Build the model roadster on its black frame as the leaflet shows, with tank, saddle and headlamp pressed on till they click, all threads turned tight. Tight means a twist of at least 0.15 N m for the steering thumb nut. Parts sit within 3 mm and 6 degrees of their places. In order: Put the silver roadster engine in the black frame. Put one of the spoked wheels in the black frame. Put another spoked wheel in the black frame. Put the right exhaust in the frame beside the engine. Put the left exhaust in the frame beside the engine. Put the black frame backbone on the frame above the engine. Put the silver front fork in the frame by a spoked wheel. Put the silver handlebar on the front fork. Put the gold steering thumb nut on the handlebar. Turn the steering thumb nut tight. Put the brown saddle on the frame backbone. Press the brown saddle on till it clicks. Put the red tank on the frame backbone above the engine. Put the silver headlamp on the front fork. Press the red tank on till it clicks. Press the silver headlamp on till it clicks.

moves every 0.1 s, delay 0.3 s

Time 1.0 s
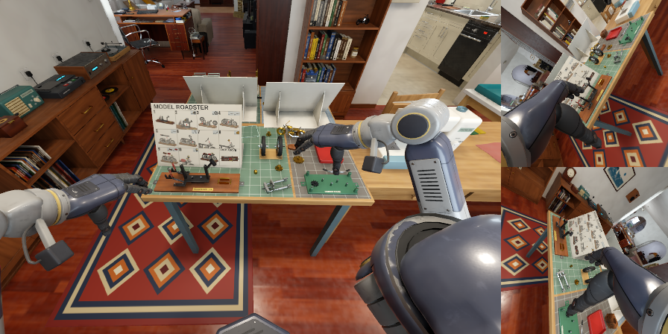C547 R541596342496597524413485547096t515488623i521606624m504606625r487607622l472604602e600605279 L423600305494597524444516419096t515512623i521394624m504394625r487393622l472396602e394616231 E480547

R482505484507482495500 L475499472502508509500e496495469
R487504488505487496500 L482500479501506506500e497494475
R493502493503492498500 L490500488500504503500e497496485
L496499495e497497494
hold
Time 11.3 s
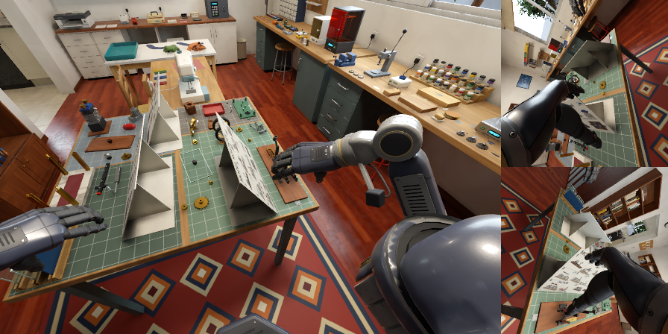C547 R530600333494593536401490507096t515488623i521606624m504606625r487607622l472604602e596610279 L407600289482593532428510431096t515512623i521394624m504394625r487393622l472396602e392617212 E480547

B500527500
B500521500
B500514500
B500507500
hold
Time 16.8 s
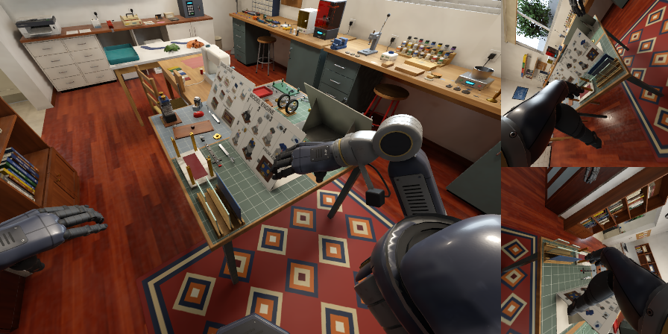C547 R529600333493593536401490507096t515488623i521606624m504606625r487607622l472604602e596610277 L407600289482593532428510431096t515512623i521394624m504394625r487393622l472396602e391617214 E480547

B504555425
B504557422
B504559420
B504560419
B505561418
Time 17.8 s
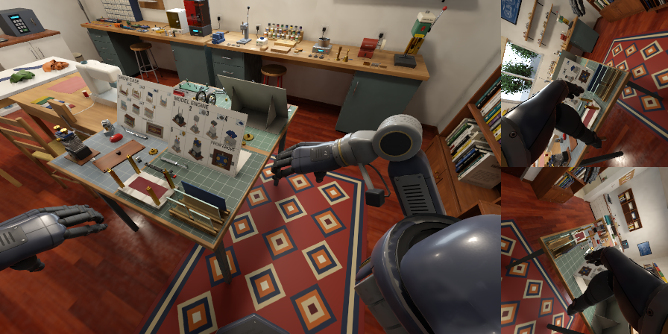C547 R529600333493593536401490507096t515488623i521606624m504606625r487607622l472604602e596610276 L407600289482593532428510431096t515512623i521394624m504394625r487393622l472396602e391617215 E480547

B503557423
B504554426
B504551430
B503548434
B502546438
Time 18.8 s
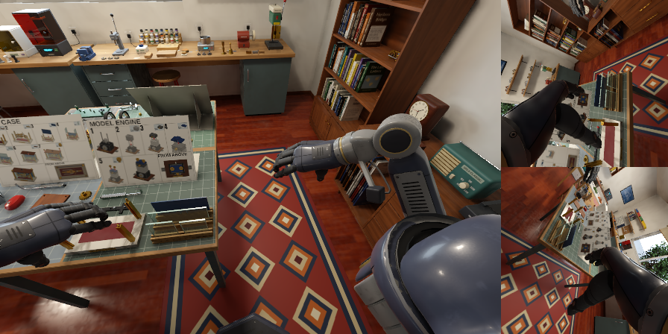C546 R531600336493593537401490507096t515488623i521606624m504606625r487607622l472604602e598610282 L409600292482593533428510431096t515512623i521394624m504394625r487393622l472396602e392616220 E480547

B500521472
B500516479
B500510486
B500505493
B500503499
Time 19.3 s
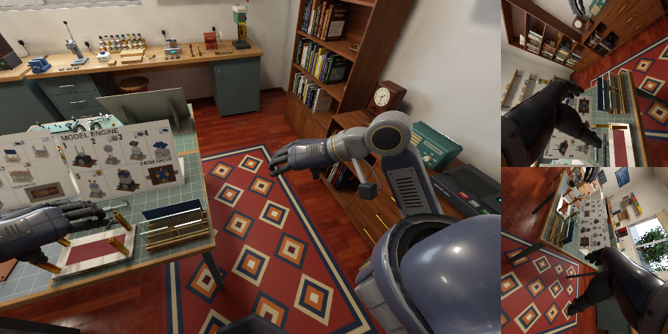C546 R528600338494593536401491507096t515488623i521606624m504606625r487607622l472604602e596608287 L406600293482593532428510431096t515512623i521394624m504394625r487393622l472396602e391616220 E480547

B502505502
B505510503
B508516505
B511522507
B513528508
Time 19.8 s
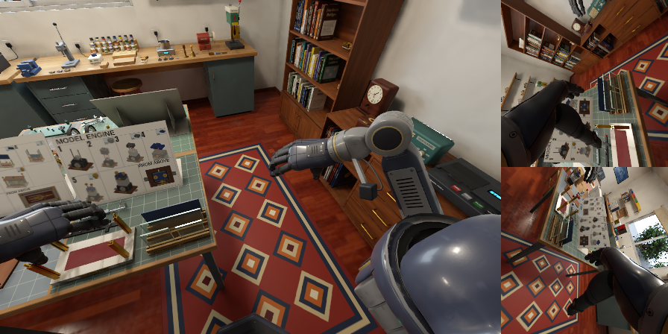C546 R527600338493593536401490507096t515488623i521606624m504606625r487607622l472604602e593609288 L405600293481593532428510431096t515512623i521394624m504394625r487393622l472396602e389616220 E480547

B515532509
B518537512
B522541514
B525545514
B526548513
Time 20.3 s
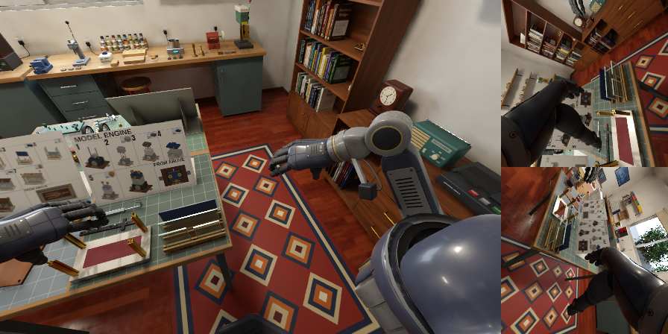C546 R528600337494593536401491507096t515488623i521606624m504606625r487607622l472604602e594609286 L406601293482593532428510431096t515512623i521394624m504394625r487393622l472396602e390616217 E480547

B525552514
B524556516
B524560518
B525562519
B527563519
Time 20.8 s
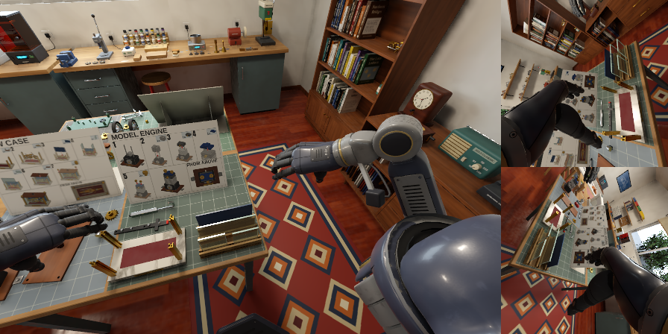C547 R529600333493593536401490507096t515488623i521606624m504606625r487607622l472604602e593610279 L407600288482593532428510431096t515512623i521394624m504394625r487393622l472396602e390617211 E480547

B529564519
B530565519
B530565519
B530566520
B530566520
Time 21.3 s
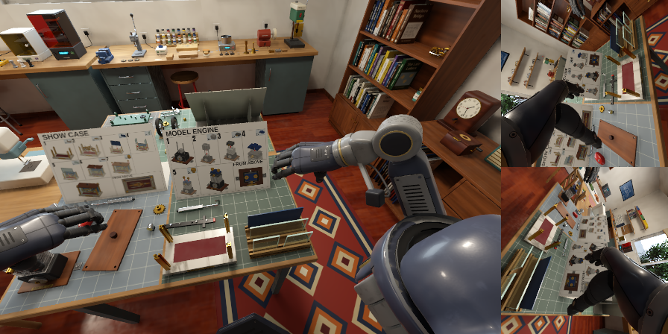C547 R530600333493593536401490507096t515488623i521606624m504606625r487607622l472604602e594610280 L407600289482593532428510431096t515512623i521394624m504394625r487393622l472396602e391617212 E480547

B529564519
B528562519
B528561518
B528559517
B527556517
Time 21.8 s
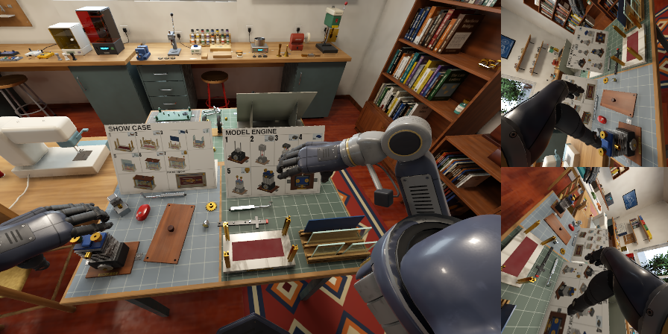C546 R535599335493593537401490507096t515488623i521606624m504606625r487607622l472604602e599610281 L413600291482593533428510431096t515512623i521394624m504394625r487393622l472396602e395615217 E480547

B525554516
B523550515
B521545513
B519541512
B517538511
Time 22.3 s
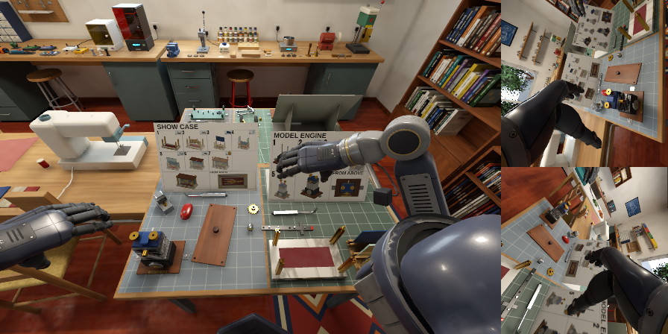C547 R534600333493593536401490507096t515488623i521606624m504606625r487607622l472604602e603610276 L412600289482593532428510431096t515512623i521394624m504394625r487393622l472396602e398615213 E480547

B514533510
B513528509
B511523507
B509517505
B506512503
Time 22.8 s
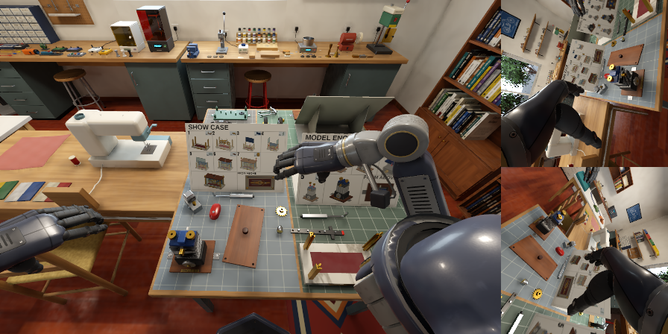C547 R530599333493593537401490507096t515488623i521606624m504606625r487607622l472604602e596608282 L407599289482593533428510431096t515512623i521394624m504394625r487393622l472396602e392616214 E480547

B503506502
hold
hold
hold
hold
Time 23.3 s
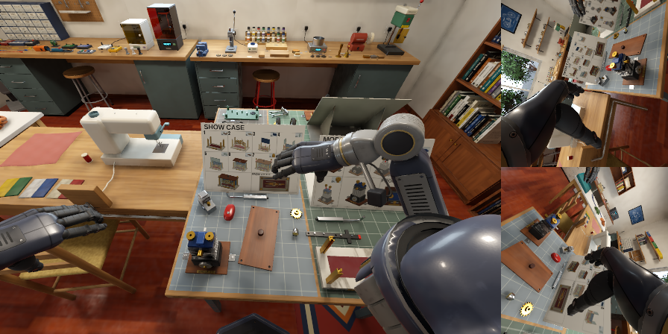C547 R530599333494593536401491507096t515488623i521606624m504606625r487607622l472604602e599608279 L408600288482593532428510431096t515512623i521394624m504394625r487393622l472396602e395615212 E480547

hold
hold
hold
hold
hold
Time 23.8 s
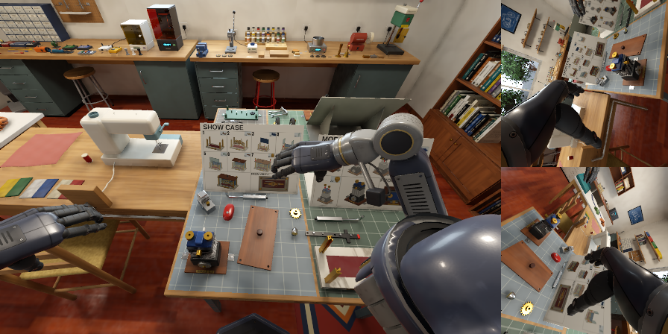C547 R529600333493593536401490507096t515488623i521606624m504606625r487607622l472604602e598608280 L407600289482593532428510431096t515512623i521394624m504394625r487393622l472396602e394615212 E480547

hold
hold
Li501500500r500507501l500501500
Li502500500m501500500r500533498l502518507
Lm502500500r502561474l505549500
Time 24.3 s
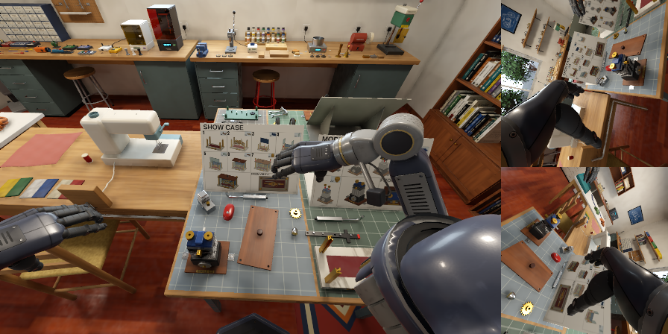C547 R529599333493593536401490507096t515488623i521606624m504606625r487607622l472604602e598608280 L407600289482593532428510431096t515512623i521394624m504394625r487393622l472396602e394615213 E480547

Li502500500r502555453l507562474
Lr504531452l505544455
Lr502507473l503515461
Ll501500480
Lr500500495
